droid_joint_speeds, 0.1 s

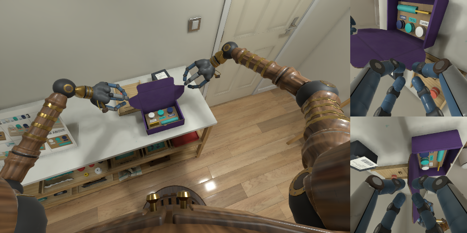R joints 46 69 -93 76 112 -64 -119, 762 -133 226, -2 70 -72, -73 48 49, 26, tips 0 -23 179, 23 0 179, 0 23 179, -22 0 179. L joints 79 47 -89 109 77 -69 3, 663 242 227, 32 -62 -71, -86 14 -50, 26, tips 0 23 179, 23 0 179, 0 -23 179, -23 0 179. Torso joints 551. Base. Camera 106 -5 920, 52 -4 -85, -8 -100 0

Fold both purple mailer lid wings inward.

[-0.04, -0.04, 0.00, -0.02, -0.03, 0.03, 0.01, 0.87, 0.000, 0.000, 0.000, 0.000, 0.000, 0.000, 0.000, 0.000, 0.000, 0.000, 0.000, 0.000, -0.07, -0.02, 0.00, -0.09, 0.00, 0.02, -0.07, 0.87, 0.000, 0.000, 0.000, 0.000, 0.000, 0.000, 0.000, 0.000, 0.000, 0.000, 0.000, 0.000, 0.000, 0.000, 0.000, 0.00]
